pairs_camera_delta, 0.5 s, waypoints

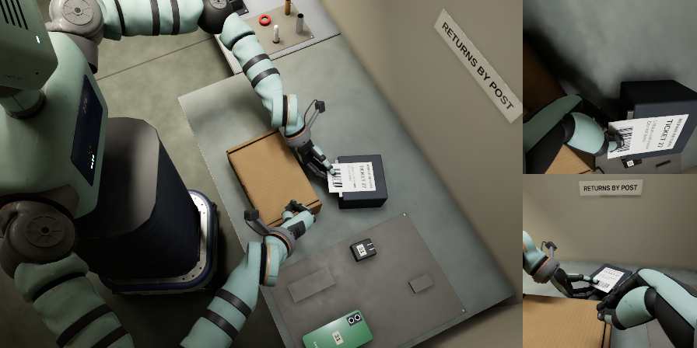R 71 71 906, -12 -35 93, 98 -20 5, 0, tips 11 34 104, 19 40 105, 3 41 105. L 173 -1 1018, 74 66 -13, 18 -38 -91, 2, tips 13 -31 105, 18 -46 106, 3 -45 106. Base. Camera 1019, -3 -38 -92

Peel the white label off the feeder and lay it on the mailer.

R: position x=+0 y=+0 z=+0 grip=+1 thumb thumb_x=+0 thumb_y=+4 thumb_z=-1 index index_x=+0 index_y=+1 index_z=+0 middle middle_x=+0 middle_y=+0 middle_z=+0 | L: position x=-1 y=-13 z=-29 grip=-2 thumb thumb_x=+1 thumb_y=-12 thumb_z=-4 index index_x=-1 index_y=+9 index_z=-4 middle middle_x=+0 middle_y=+5 middle_z=-3 | base forward=+0 left=+0 turn_left=+0.0
